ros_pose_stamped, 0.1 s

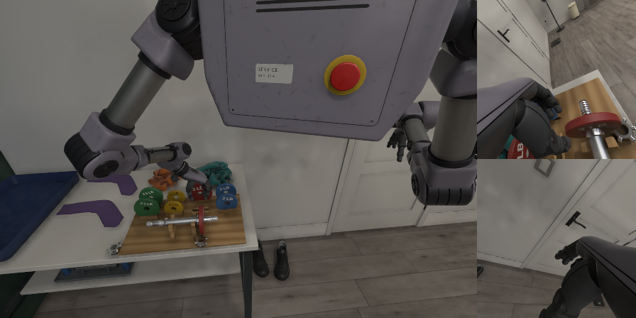R 531 -362 1147, 0 0 -100, 100 0 0, 96, tips 15 -12 123, 26 105 124, 5 106 125, -16 106 122, -40 102 103. L 230 377 982, -7 6 -100, -63 77 9, 40, tips 15 -19 125, 23 -75 126, 5 -75 126, -13 -75 122, -34 -75 110. Base. Camera -405 -18 1590, 82 28 -51, 31 -95 -2
right_pose: {position: {x: 0.5307, y: -0.3618, z: 1.1467}, orientation: {x: 0.707, y: 0.707, z: 0.000, w: 0.000}}
right_gripper: {position: 0.0960}
right_thumb: {thumb_x: 0.0150, thumb_y: -0.0120, thumb_z: 0.1231}
right_index: {index_x: 0.0259, index_y: 0.1054, index_z: 0.1244}
right_middle: {middle_x: 0.0050, middle_y: 0.1063, middle_z: 0.1253}
right_ring: {ring_x: -0.0161, ring_y: 0.1062, ring_z: 0.1217}
right_little: {little_x: -0.0397, little_y: 0.1020, little_z: 0.1032}
left_pose: {position: {x: 0.2305, y: 0.3767, z: 0.9825}, orientation: {x: 0.334, y: -0.941, z: -0.038, w: 0.024}}
left_gripper: {position: 0.0404}
left_thumb: {thumb_x: 0.0149, thumb_y: -0.0192, thumb_z: 0.1248}
left_index: {index_x: 0.0230, index_y: -0.0745, index_z: 0.1257}
left_middle: {middle_x: 0.0050, middle_y: -0.0746, middle_z: 0.1256}
left_ring: {ring_x: -0.0132, ring_y: -0.0747, ring_z: 0.1220}
left_little: {little_x: -0.0340, little_y: -0.0753, little_z: 0.1097}
base: {forward: 0.0000, left: 0.0000, turn_left: 0.000}

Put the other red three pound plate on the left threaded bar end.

right_pose: {position: {x: 0.5308, y: -0.3616, z: 1.1468}, orientation: {x: 0.707, y: 0.707, z: 0.000, w: 0.000}}
left_pose: {position: {x: 0.2495, y: 0.3862, z: 0.9825}, orientation: {x: 0.407, y: -0.912, z: -0.040, w: 0.029}}
left_gripper: {position: 0.0407}
left_thumb: {thumb_x: 0.0149, thumb_y: -0.0189, thumb_z: 0.1248}
left_index: {index_x: 0.0225, index_y: -0.0747, index_z: 0.1257}
left_middle: {middle_x: 0.0050, middle_y: -0.0747, middle_z: 0.1255}
left_ring: {ring_x: -0.0127, ring_y: -0.0742, ring_z: 0.1219}
left_little: {little_x: -0.0340, little_y: -0.0755, little_z: 0.1097}
base: {forward: 0.0001, left: -0.0002, turn_left: 0.000}
